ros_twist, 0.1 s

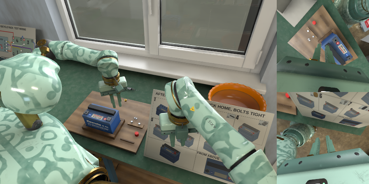R 401 -263 228, 0 -1 -100, 63 -77 1, 21. L 460 64 176, -6 -7 -100, -77 64 0, 15. Base. Camera 56 -415 772, 57 49 -66, 60 -80 -8

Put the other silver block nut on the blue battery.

right_twist: {linear: {x: 0.000, y: 0.000, z: 0.000}, angular: {x: 0.00, y: 0.00, z: 0.00}}
right_gripper: {position: 0.021}
left_twist: {linear: {x: 0.181, y: -0.053, z: -0.130}, angular: {x: -0.17, y: 0.07, z: 1.25}}
left_gripper: {position: 0.015}
cmd_vel: {linear: {x: 0.000, y: 0.000}, angular: {z: 0.00}}
